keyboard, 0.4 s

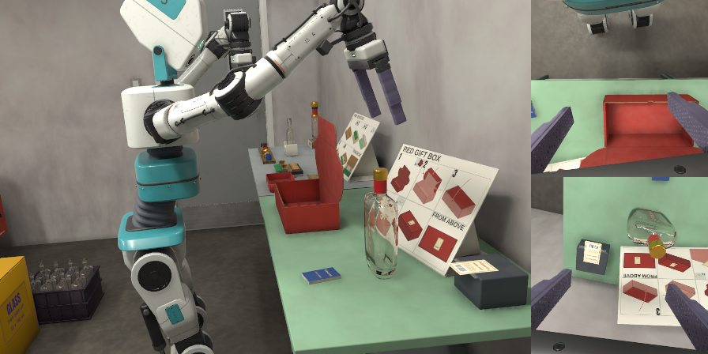R 265 137 1058, 34 94 5, -15 0 99, 128. L -76 144 1501, 0 100 0, -22 0 98, 128. Base. Camera 565, -2 24 97, 100 6 0

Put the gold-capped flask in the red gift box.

R> a12 f69 w49 x40
